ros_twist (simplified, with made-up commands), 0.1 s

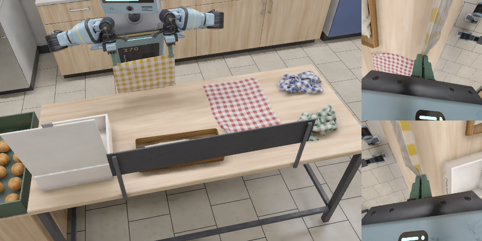R 437 -150 296, 20 1 -98, 98 0 20, 2. L 436 160 295, 20 0 -98, -98 0 -20, 2. Base. Camera 2004 -58 1386, -69 11 -71, 19 98 -3

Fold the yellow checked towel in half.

right_twist: {linear: {x: 0.000, y: 0.000, z: 0.000}, angular: {x: 0.00, y: 0.00, z: 0.00}}
right_gripper: {position: 0.000}
left_twist: {linear: {x: 0.000, y: 0.000, z: 0.000}, angular: {x: 0.00, y: 0.00, z: 0.00}}
left_gripper: {position: 0.002}
cmd_vel: {linear: {x: 0.052, y: 0.000}, angular: {z: 0.00}}
